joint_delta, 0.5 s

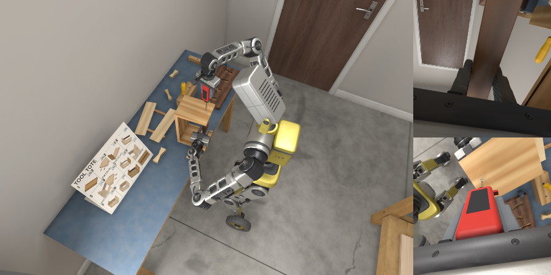R joints 143 20 -104 84 -42 100 -9, 369 -61 464, 1 0 -100, 95 -32 1, 42. L joints 44 36 -76 101 -23 28 73, 371 -70 149, 0 -100 0, 100 0 0, 32. Torso joints 446. Base. Camera 97 781 1473, 16 -50 -85, -94 -34 3

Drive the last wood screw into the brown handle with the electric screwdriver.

R489504492518497483507490 L501502498505499496502490 T499 B500500500
